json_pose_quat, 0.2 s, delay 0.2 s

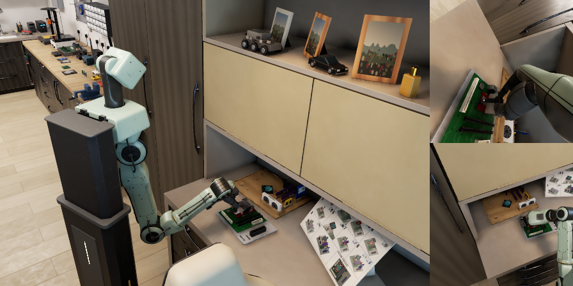R 484 -219 93, 44 -35 -83, 66 75 3, 6, tips 20 39 148, 21 75 149, 9 54 76, -13 52 68. Base. Camera -702 -895 1148, 73 49 -47, 56 -83 1
{"arm": {"position": [0.484, -0.219, 0.093], "rotation": [0.279, 0.342, 0.893, -0.089], "gripper": 0.006, "thumb": [0.020, 0.039, 0.148], "index": [0.021, 0.075, 0.149], "middle": [0.009, 0.054, 0.076], "ring": [-0.013, 0.052, 0.068]}, "base": [0.000, 0.000, 0.000]}

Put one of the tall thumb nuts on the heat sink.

{"arm": {"position": [0.484, -0.219, 0.090], "gripper": 0.009, "thumb": [0.020, 0.036, 0.148], "index": [0.021, 0.077, 0.150], "middle": [0.008, 0.054, 0.076]}}
